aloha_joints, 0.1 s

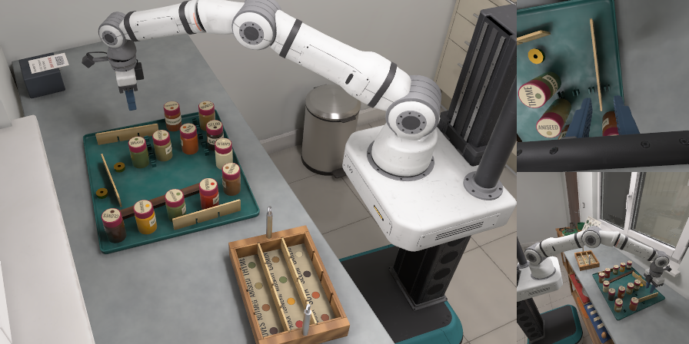R joints 36 62 46 0 71 -31, 657 -428 132, 0 -1 -100, -7 -100 1, 29. Torso joints 538. Base. Camera 714 812 1071, -23 -66 -71, -95 32 0
[0.620, 1.090, 0.810, -0.008, 1.240, -0.546, 0.26, 0.538, 0.000, 0.000, 0.000]

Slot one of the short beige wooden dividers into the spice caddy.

[0.608, 1.140, 0.784, -0.008, 1.216, -0.534, 0.20, 0.537, 0.000, 0.000, 0.000]
